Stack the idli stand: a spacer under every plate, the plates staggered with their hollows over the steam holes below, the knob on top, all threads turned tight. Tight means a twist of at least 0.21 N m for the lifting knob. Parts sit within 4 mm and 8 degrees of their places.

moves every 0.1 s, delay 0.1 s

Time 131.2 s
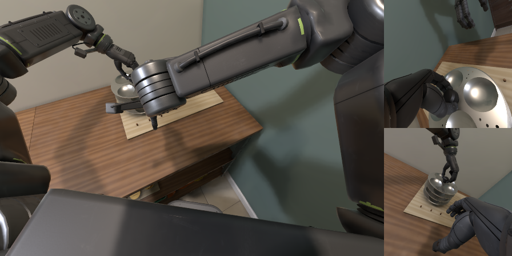C556 R469581315483598496481500598064t512501605i518577605m503577605r489578602l477577591e555519302 L437588370500600500400500503024t513479604i519442605m504442605r491465547l482466543e395541302

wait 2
L500501499t500487497i500507498m500506498
L500498499500499500500t500499500i500500501m500501500
L501498499500493500500t500501500i500499500m500499500
L501498499500484500500t500501500i499499500m500499500
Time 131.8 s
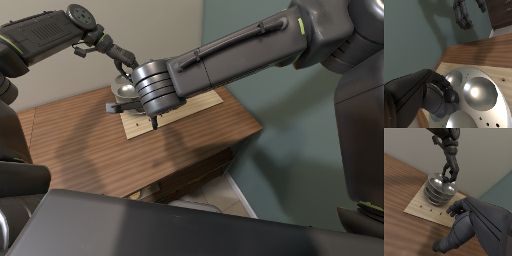C556 R469581315483598496481500598064t512501605i518577605m503577605r489578602l477577591e555519302 L437588370500600500400500504025t513480604i520442606m504442605r491465547l482465542e395541302

L501499499500470500500t500502500i499498500m500498500
L500498498500458500500t500502500i499498500m500498500e477493475
L501499498500447500500t500504500i500496499m500495500r500500501l500502502
L501498498501441500500t500503500m500497500r500501505l500502504
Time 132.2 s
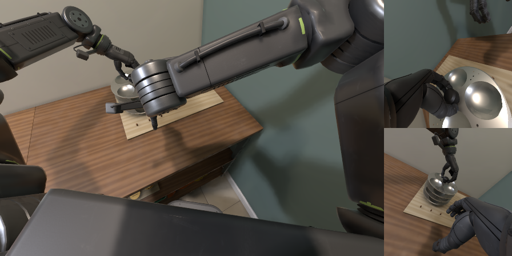C556 R469581315483598496481501598064t512501605i518577605m503577605r489578602l477577591e555519301 L437588370499600500403499476030t512482604i519439606m504439605r491465547l482465542e390540297

L502499498501437499500m501498500r500501504l500501503
L502498498501435499500r500502504l501500505
L503498498501435499500r500501504l501500504e499492496
L502498499502434499500i500501500
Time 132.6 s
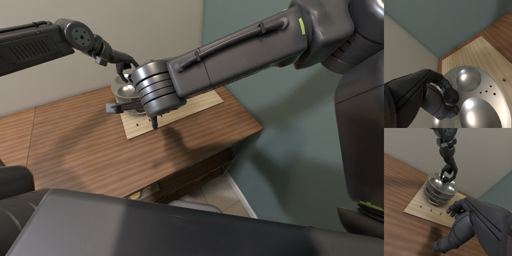C556 R470581315483598496481500598064t512501605i518577605m503577605r489578602l477577591e555519302 L436588370498600499441498419036t512485604i519436605m505436605r492466551l482467546e384536289

L502497501502434500500r500499503
L501497501502434500500r500500502l500500501
L501498501502436501500e531482529
L501498500502441501500e537478530
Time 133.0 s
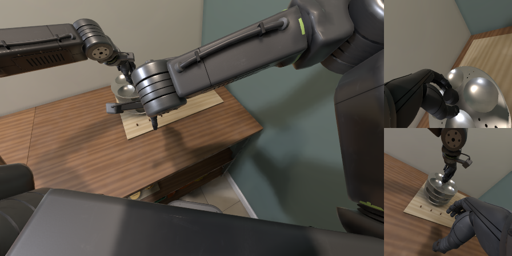C556 R470581315483598496481500598064t512501605i518577605m503577605r489578602l477577591e555519302 L437588369500600498512498401036t512485604i519437605m505436605r492466555l482467550e388533292

L500498500501451501500e537474525
L500498499501463501500e534474519
L500498499500477501500
hold
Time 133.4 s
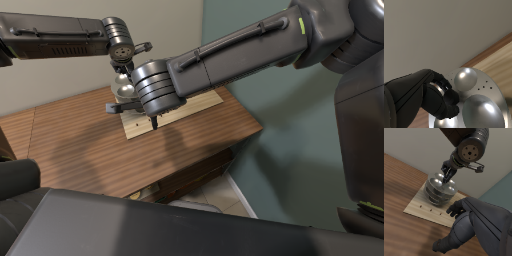C556 R469581315483598496481500598064t512501605i518577605m503577605r489578602l477577591e555519301 L437588370501600500565500424036t512485604i519437605m505436605r492467555l482467550e398525300

L500499499
hold
hold
hold
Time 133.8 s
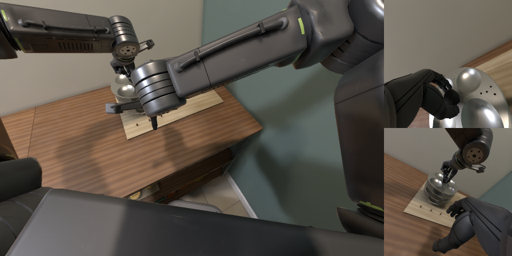C556 R469581315483598496481500598064t512501605i518577605m503577605r489578602l477577591e555519301 L437588370500600500572500431036t512485604i519437605m505436605r492467555l482467550e401523301

Lt500495500i500504500m500505500
hold
Li500504500
Lt500501500i500504500m500505500
hold
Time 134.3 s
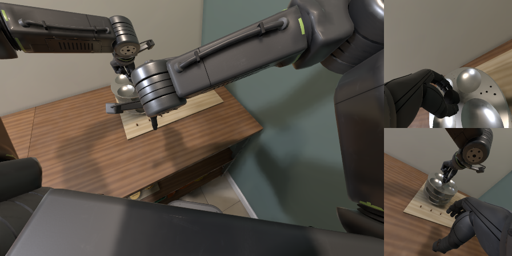C556 R469581315483598496481500598064t512501605i518577605m503577605r489578602l477577591e555519301 L437588370500600500572500431029t512482604i519440605m505441605r492467555l482467550e401523301

Lt501496500i500501500m500501500
L501499498t501485497i500505499m500505498r500499498l500500498
Lt502476493i499510497m499510496r500500497
L501501498t502474492i499512497m499512495l501500498
